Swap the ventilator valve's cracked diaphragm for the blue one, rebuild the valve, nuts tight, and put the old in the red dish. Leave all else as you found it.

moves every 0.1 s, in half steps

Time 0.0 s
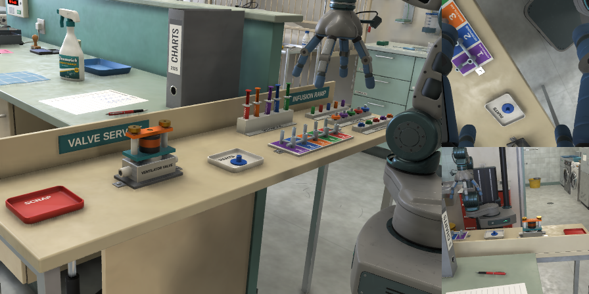C519 R570553541500600500449500414160t500407658i593500658m500593658r407500658e623510497

hold
B501500504
B503500515
B506500530
R497500499 B508500544
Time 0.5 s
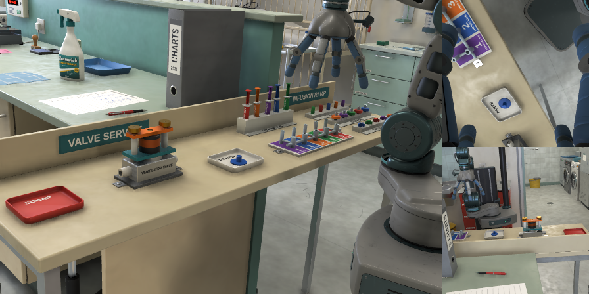C519 R565553539500600500453500412160t500407658i593500658m500593658r407500658e620510498

B511501555
B513501564
R497500499 B513501568
B514501570
B514501570
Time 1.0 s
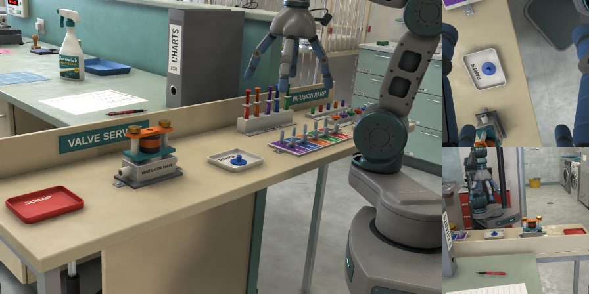C519 R538553523500600500478500402160t500407658i593500658m500593658r407500658e603510499

B513501567
B512501561
B510501551
B508501539
B505500525
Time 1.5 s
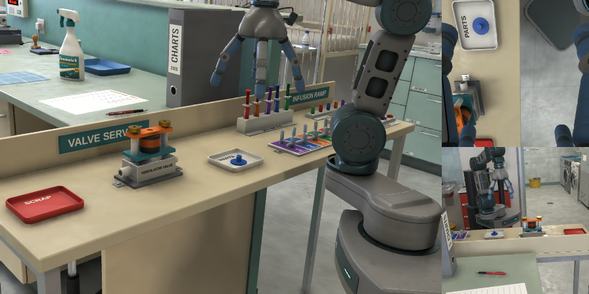C519 R521553507500600500498500400160t500407658i593500658m500593658r407500658e589510496

R501500502 B502500511
R502500504
hold
hold
hold
R500498500
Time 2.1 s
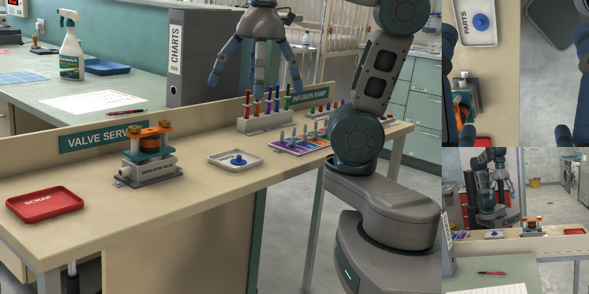C519 R520553507500600500499500400160t500407658i593500658m500593658r407500658e588510496

R500486500e500486500
R500470500e500468500
R500456500e500458500
R500448500e497458499
R500448500e496458500
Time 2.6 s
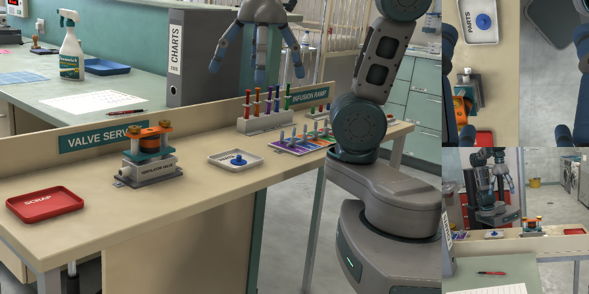C519 R520544507500600500499500400160t500407658i593500658m500593658r407500658e587503496

R500456500e498458501
R500462500e500458500
R500470500e504458500
R500484500e504472500
hold
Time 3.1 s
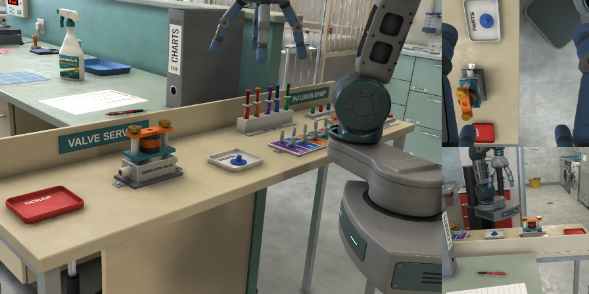C519 R520535507500600500499500400160t500407658i593500658m500593658r407500658e588492496

hold
hold
hold
R491508495500510500500t500504500i496500500m500496500r504500500
R479518492500524500500t500512500i488500500m500488500r512500500
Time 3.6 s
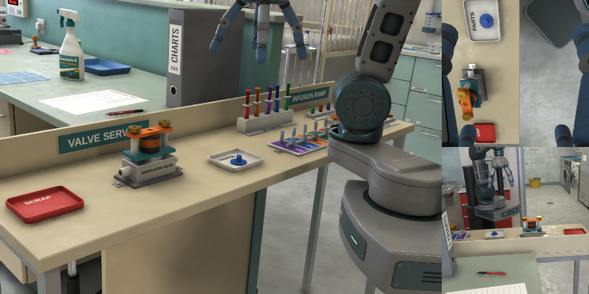C519 R520536506500600500497500400160t500408658i593500658m500592658r408500658e587492496

R459534488500544500500t500512500
R439550482500566500500t500511499i489500499m500489499r511500499
R420566476500586500500t500511499i490500499m500490499r510500499
R412574473500596500500t500512500i489500500m500489500r511500500
R419570474501590502500t500513500i488500500m500488500r512500500
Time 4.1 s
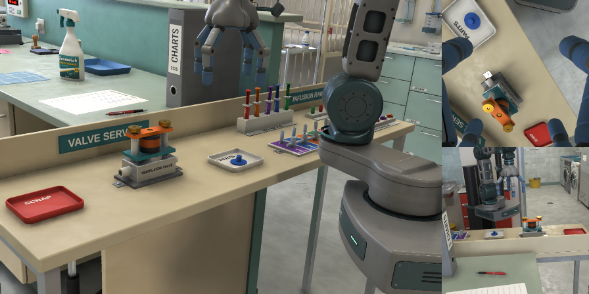C519 R502550501501600500437501423129t500427657i575500657m500575657r425500657e573491494

R433558479501576502500t500506500i488500500m500488500r512500500
R454540486501554502500t500505500i495500500m500495500r505500500
R470524492499534503500i495500500m500495500r505500500
R487510495499516503500t500505500i496500500m500496500r504500500
R497502499t500501500i499500500m500499500r501500500
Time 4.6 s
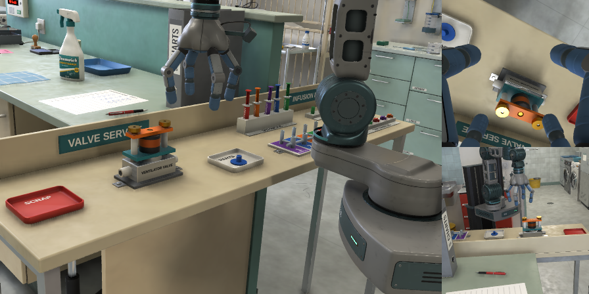C519 R491560498500600500409500458109t500436657i564500657m500564657r436500657e563491491

Ri499500500m500499500r501500500
hold
R498500501500502500500t500506500i494500500m500494500r506500500
R496500502500512500500t500512500i488500500m500488500r512500500
R491500504500524500500t500512500i488500500m500488500r512500500
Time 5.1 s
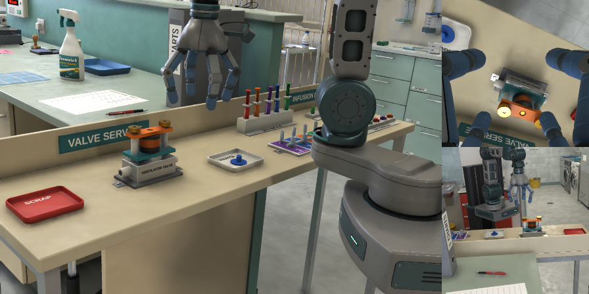C519 R490560498500600500407500464093t500445657i557500658m500557658r443500658e562491491

R485502509500548500500t500512500i488500500m500488500r512500500
R481504516500570500500t500512500i488500500m500488500r512500500
R477506517500584500500t500512500i488500500m500488500r512500500
R474508519500592500500t500512500i488500500m500488500r512500500e471502500
R473508517500594500500t500512500i488500500m500488500r512500500e470502501
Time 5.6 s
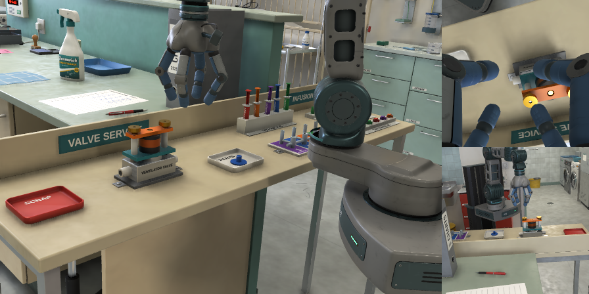C519 R484562502500600500406500533058t500463658i540500658m500540658r460500658e556492490

R474510519500594500500t500502499i497500499m500497499r503500499e471502498
R474510519500594500500t500505499i492500498m500492498r508500498
R474512519500594500500t500501500i498500500m500498500r502500500
R474512519503594501500t500505499i493500498m500493498r507500498
R474514519503594501500t500507498i490500497m500490497r510500497
